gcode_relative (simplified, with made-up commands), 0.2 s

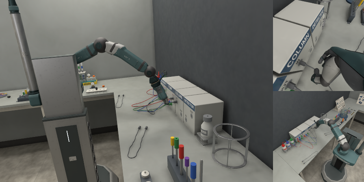R -144 -682 127, 47 -47 -75, -84 2 -54, 11, tips 18 29 106, 18 66 108, 6 43 74. Base. Camera -1308 -333 588, 95 -12 -30, -15 -99 -8

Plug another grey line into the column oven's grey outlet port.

G91 G1 X0.0 Y16.7 Z9.8 A0.3 B-0.1 C-0.5 S11.1
